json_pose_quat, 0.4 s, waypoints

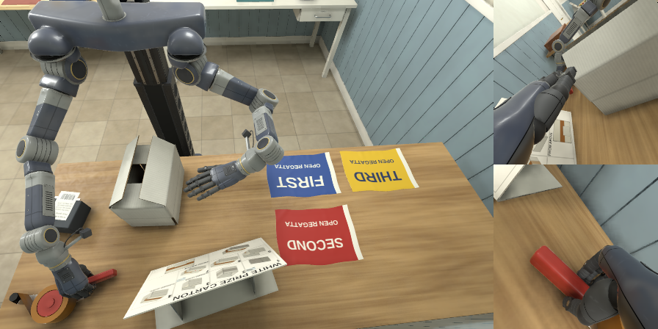R 701 -146 821, 0 0 -100, 87 49 0, 15, tips 16 31 124, 16 61 126, 4 60 125, -12 58 121, -27 56 109. L 452 291 1018, 6 -28 -96, -24 93 -29, 30, tips 56 -104 74, 27 -143 97, 4 -153 102, -18 -145 97, -40 -124 84. Base. Camera 833 351 1745, -54 6 -84, 6 100 3
{"right": {"position": [0.701, -0.146, 0.821], "rotation": [0.000, -0.506, -0.863, -0.002], "gripper": 0.015, "thumb": [0.016, 0.031, 0.124], "index": [0.016, 0.061, 0.126], "middle": [0.004, 0.060, 0.125], "ring": [-0.012, 0.058, 0.121], "little": [-0.027, 0.056, 0.109]}, "left": {"position": [0.452, 0.291, 1.018], "rotation": [0.014, -0.125, 0.981, -0.146], "gripper": 0.030, "thumb": [0.056, -0.104, 0.074], "index": [0.027, -0.143, 0.097], "middle": [0.004, -0.153, 0.102], "ring": [-0.018, -0.145, 0.097], "little": [-0.040, -0.124, 0.084]}, "base": [0.000, 0.000, 0.000]}

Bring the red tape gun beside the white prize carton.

{"right": {"position": [0.702, -0.146, 0.834], "rotation": [-0.001, -0.504, -0.864, 0.004], "gripper": 0.001, "thumb": [0.018, 0.067, 0.107], "index": [0.020, 0.037, 0.116], "middle": [0.005, 0.051, 0.120], "ring": [-0.012, 0.055, 0.120], "little": [-0.027, 0.055, 0.109]}, "left": {"index": [0.026, -0.143, 0.098], "middle": [0.004, -0.154, 0.102], "little": [-0.040, -0.123, 0.085]}, "base": [0.001, 0.000, 0.000]}
